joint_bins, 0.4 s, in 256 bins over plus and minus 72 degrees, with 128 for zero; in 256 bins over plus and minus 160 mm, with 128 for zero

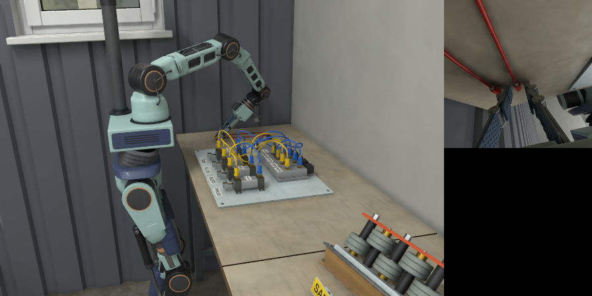R joints -24 71 15 66 11 82 31, 354 336 874, -71 3 -70, -4 -100 0, 28. Torso joints 437. Base. Camera -7 -1468 1454, 19 92 -33, 98 -21 -3

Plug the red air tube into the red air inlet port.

128 128 128 128 128 128 128 0 128 128 128 128
